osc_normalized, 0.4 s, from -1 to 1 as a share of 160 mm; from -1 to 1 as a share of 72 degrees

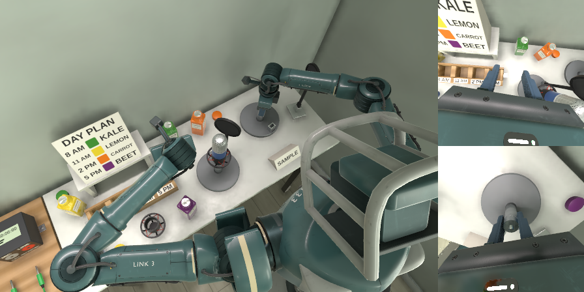R 547 -64 83, 0 0 -100, 88 -48 0, 27. L 398 316 257, 54 13 -83, 15 -99 -5, 48. Base. Camera 3 292 1040, 41 -14 -90, -28 -96 2

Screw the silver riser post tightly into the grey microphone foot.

[0.004, -0.001, -0.001, 0.003, 0.003, -0.614, 0.64, 0.000, 0.000, 0.000, 0.000, 0.000, 0.000, 0.13, 0.000, 0.000, 0.000]
